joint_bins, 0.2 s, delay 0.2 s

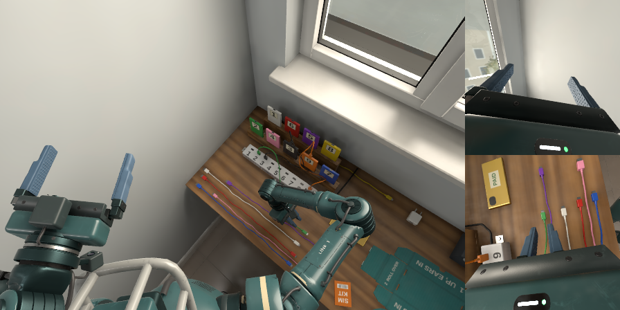R joints 79 55 -115 104 81 -93 11, 313 -355 66, -41 -38 -82, -68 73 0, 21. L joints 148 17 -63 98 -110 100 -122, 323 -1 802, 97 -20 -11, 22 95 21, 110. Torso joints 488. Base. Camera 120 -249 1142, 43 8 -90, -13 -98 -15

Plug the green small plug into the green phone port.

128 128 128 128 128 128 128 48 128 128 128 128 128 128 128 255 128 128 128 128
